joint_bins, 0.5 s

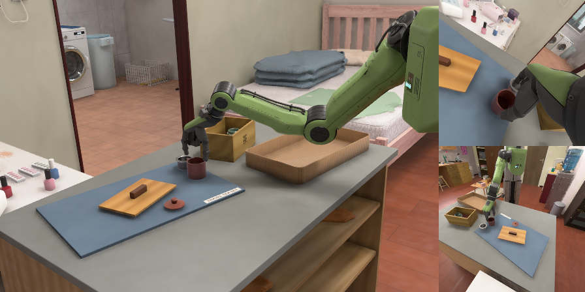R joints 33 21 80 -81 36, 634 -366 84, 4 5 -100, 75 -66 0, 45, tips 15 5 125, 15 88 126, 6 44 74, -10 41 65. Torso joints 698. Base. Camera 497 964 608, 4 -94 -35, -100 -3 -5

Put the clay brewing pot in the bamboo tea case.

132 125 124 133 59 119 128 128 128 128 128 128 128 128 128 128 128 128 128 128 128 128
